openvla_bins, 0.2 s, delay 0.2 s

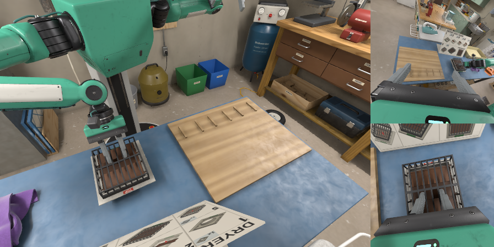R -218 104 575, 20 92 33, -89 31 -33, 38. L 160 -448 674, 5 97 -25, -96 -3 -29, 110. Camera 1430, 1 -71 -71

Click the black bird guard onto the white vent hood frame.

128 130 129 128 128 128 0 128 128 128 128 128 128 255
